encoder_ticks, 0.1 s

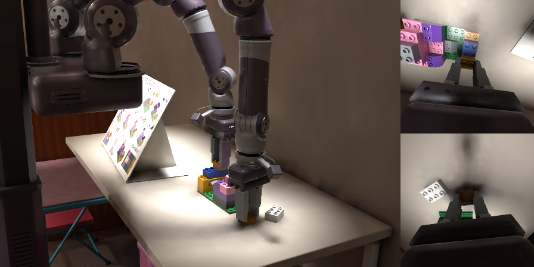R joints 25 44 54 81 -54 0 -73, 330 -317 23, 0 0 -100, -98 -21 0, 30. L joints -45 54 28 72 -1 26 47, 373 -121 87, 1 0 -100, -3 100 0, 30. Torso joints 838. Base. Camera -232 -1086 481, 47 84 -27, 88 -48 2
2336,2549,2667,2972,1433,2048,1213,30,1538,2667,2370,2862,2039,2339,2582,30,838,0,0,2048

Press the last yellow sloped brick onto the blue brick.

2337,2549,2666,2973,1433,2049,1212,0,1537,2663,2373,2866,2039,2337,2584,40,837,0,0,2048
